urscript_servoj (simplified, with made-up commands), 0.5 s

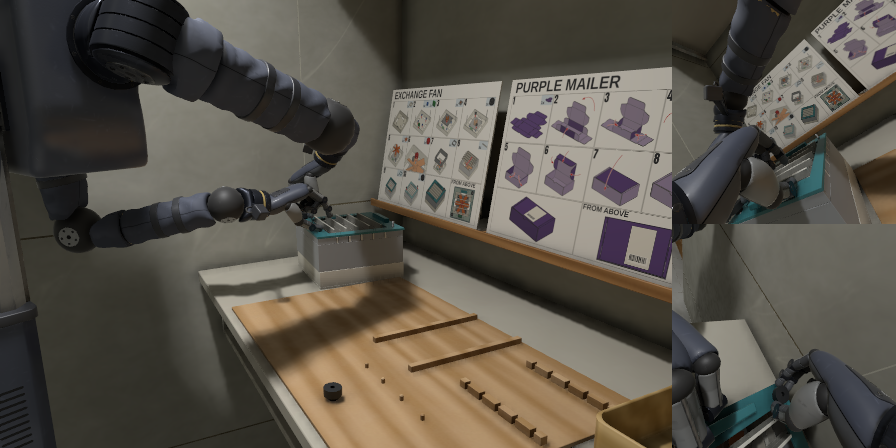R joints 66 9 -71 54 95 -69 -65, 583 39 940, 0 0 -100, -16 99 0, 20, tips 15 30 124, 24 64 126, 6 65 125, -10 40 66, -22 39 59. L joints 6 2 -47 99 -56 -36 60, 524 -82 945, 70 -21 -69, -66 19 -73, 11, tips 16 -29 124, 15 -66 125, 6 -44 74, -10 -40 66, -21 -40 59. Torso joints 785. Base. Camera -275 -886 1189, 71 67 -22, 69 -73 -3
right: servoj([1.1481, 0.1487, -1.2326, 0.9372, 1.6556, -1.2107, -1.1268])
right: rq_move(202)
right: set_thumb([0.015, 0.030, 0.124])
right: set_index([0.024, 0.064, 0.126])
right: set_middle([0.006, 0.065, 0.125])
right: set_ring([-0.010, 0.040, 0.066])
right: set_little([-0.022, 0.039, 0.059])
left: servoj([0.1029, 0.0266, -0.8222, 1.7282, -0.9750, -0.6341, 1.0478])
left: rq_move(225)
left: set_thumb([0.016, -0.029, 0.124])
left: set_index([0.015, -0.066, 0.125])
left: set_middle([0.006, -0.044, 0.074])
left: set_ring([-0.010, -0.040, 0.066])
left: set_little([-0.021, -0.040, 0.059])
set_torso([0.785])
set_base([0.000, 0.000, 0.0000])

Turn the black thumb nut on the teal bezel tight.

right: servoj([1.0561, 0.3043, -1.2555, 1.3601, 1.1037, -0.9537, -0.0671])
right: rq_move(248)
right: set_thumb([0.016, 0.036, 0.123])
right: set_index([0.023, 0.060, 0.124])
right: set_middle([0.006, 0.061, 0.124])
right: set_ring([-0.010, 0.040, 0.063])
right: set_little([-0.021, 0.039, 0.056])
left: servoj([0.1009, 0.0263, -0.8195, 1.7069, -0.9845, -0.6273, 1.0589])
left: rq_move(171)
left: set_thumb([0.013, -0.008, 0.125])
left: set_ring([-0.010, -0.040, 0.065])
